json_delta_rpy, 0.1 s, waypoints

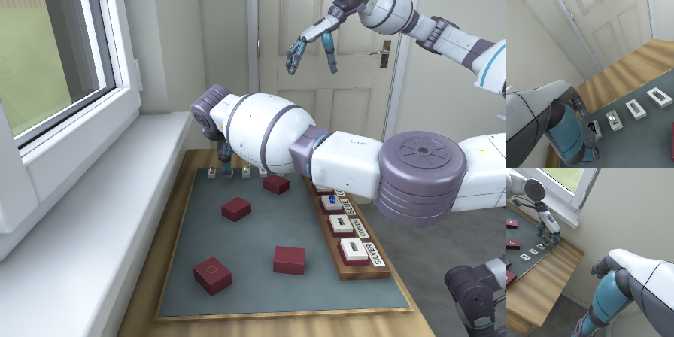R 589 -512 265, 0 0 -100, 100 0 0, 119, tips 21 -14 152, 30 130 154, 6 130 155. L 883 -246 34, 0 -6 -100, -5 100 -6, 18, tips 24 -31 133, 25 -85 135, 9 -54 93. Base. Camera 843 619 452, -4 -90 -44, -100 5 -1

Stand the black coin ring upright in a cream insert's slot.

{"right": {"position": {"x": 0.3, "y": -0.1, "z": 0.0}, "thumb": {"thumb_x": 0.0, "thumb_y": 0.1, "thumb_z": 0.0}, "index": {"index_x": 0.0, "index_y": -0.1, "index_z": 0.0}}, "left": {"position": {"x": 0.3, "y": -0.3, "z": -5.4}, "rotation": {"roll": -0.2, "pitch": -0.5, "yaw": -0.4}, "thumb": {"thumb_x": 0.1, "thumb_y": 0.4, "thumb_z": 0.3}, "index": {"index_x": -0.1, "index_y": -1.3, "index_z": 0.0}, "middle": {"middle_x": 0.0, "middle_y": -0.6, "middle_z": -0.3}}, "base": {"forward": 0.2, "left": 0.1, "turn_left": 0.0}}
